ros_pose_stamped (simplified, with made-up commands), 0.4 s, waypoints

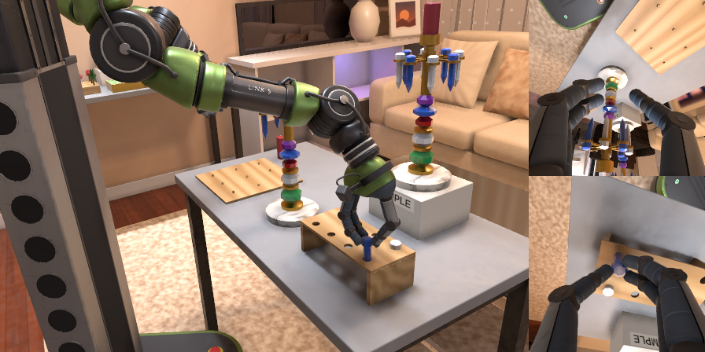R 535 -201 118, 1 -1 -100, -77 64 -2, 12, tips 0 -14 145, 12 16 147, -12 16 146. L 220 238 269, 31 -14 -94, 42 91 0, 31, tips 0 25 145, 12 -24 147, -12 -24 147. Base. Camera 379 -888 538, -3 92 -39, 100 1 -7
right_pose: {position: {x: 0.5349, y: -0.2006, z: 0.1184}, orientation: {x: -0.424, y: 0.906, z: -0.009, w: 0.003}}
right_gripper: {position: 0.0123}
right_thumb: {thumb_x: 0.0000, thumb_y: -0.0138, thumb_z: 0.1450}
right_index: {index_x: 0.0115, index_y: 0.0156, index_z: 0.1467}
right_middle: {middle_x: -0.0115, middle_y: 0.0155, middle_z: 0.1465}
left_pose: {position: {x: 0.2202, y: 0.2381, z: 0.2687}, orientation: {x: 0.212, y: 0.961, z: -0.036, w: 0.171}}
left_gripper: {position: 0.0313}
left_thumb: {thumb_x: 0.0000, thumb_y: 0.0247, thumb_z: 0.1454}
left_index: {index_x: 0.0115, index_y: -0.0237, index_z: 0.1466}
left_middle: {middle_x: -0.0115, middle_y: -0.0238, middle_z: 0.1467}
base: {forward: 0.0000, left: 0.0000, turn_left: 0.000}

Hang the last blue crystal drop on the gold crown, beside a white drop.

right_pose: {position: {x: 0.5251, y: -0.1712, z: 0.2203}, orientation: {x: -0.448, y: 0.894, z: -0.005, w: 0.004}}
right_gripper: {position: 0.0000}
right_thumb: {thumb_x: 0.0000, thumb_y: -0.0038, thumb_z: 0.1410}
right_index: {index_x: 0.0115, index_y: 0.0058, index_z: 0.1430}
right_middle: {middle_x: -0.0115, middle_y: 0.0067, middle_z: 0.1435}
left_pose: {position: {x: 0.2198, y: 0.2381, z: 0.2688}, orientation: {x: 0.212, y: 0.961, z: -0.036, w: 0.171}}
left_gripper: {position: 0.0307}
left_thumb: {thumb_x: 0.0000, thumb_y: 0.0240, thumb_z: 0.1458}
left_index: {index_x: 0.0115, index_y: -0.0240, index_z: 0.1468}
left_middle: {middle_x: -0.0115, middle_y: -0.0238, middle_z: 0.1468}
